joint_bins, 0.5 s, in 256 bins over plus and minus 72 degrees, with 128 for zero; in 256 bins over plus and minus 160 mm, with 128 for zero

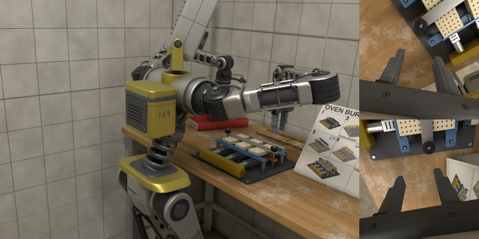R joints 118 58 -109 122 -75 87 146, 363 -219 181, 0 0 -100, 100 10 0, 46. L joints 110 33 -99 116 -74 85 -148, 362 87 178, 0 0 -100, -75 -67 0, 46. Torso joints 424. Base. Camera -728 -1010 602, 59 75 -29, 79 -61 3

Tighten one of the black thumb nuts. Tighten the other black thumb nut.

136 138 137 131 138 143 97 107 139 138 134 134 140 136 154 106 128 128 128 128
